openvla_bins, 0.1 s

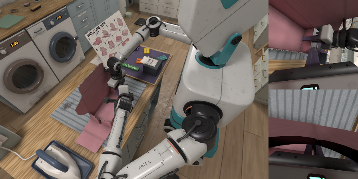R -99 24 954, 2 61 79, 44 -71 54, 9. L -56 3 855, -5 -27 96, -8 -96 -27, 0. Base. Camera 791, -2 -61 -79

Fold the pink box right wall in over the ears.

128 128 128 128 128 128 15 128 129 134 129 128 129 1 128 128 128
